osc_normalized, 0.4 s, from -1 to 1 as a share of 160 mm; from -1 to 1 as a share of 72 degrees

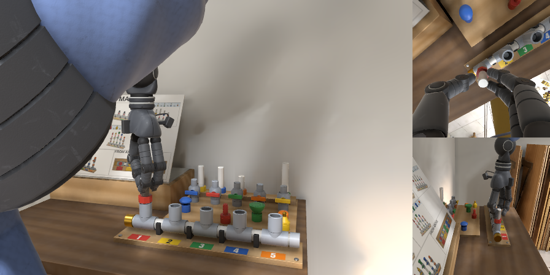R 534 47 957, 0 1 -100, -40 -92 0, 22, tips 0 -23 176, 15 21 178, -15 21 178. Camera -35 -471 1168, 85 51 -14, 51 -86 -1

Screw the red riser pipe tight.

[-0.013, 0.001, -0.002, 0.000, -0.003, 0.586, 0.72, 0.000, 0.000, 0.000, 0.000, 0.000, 0.000, 0.000, 0.000, 0.000]
